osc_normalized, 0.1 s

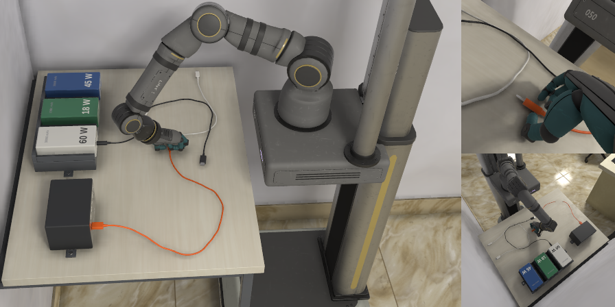R 401 -42 -2, 0 -29 -96, -100 -2 0, 14, tips 14 21 90, 14 59 91, 5 36 62. Base. Camera 413 1276 1281, -10 -71 -70, -99 9 5

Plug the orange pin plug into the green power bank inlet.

[0.000, 0.000, 0.000, 0.000, 0.000, 0.000, 0.81, 0.000, 0.000, 0.000, 0.000, 0.000, 0.000, 0.000, 0.000, 0.000, 0.000, 0.000, 0.000]
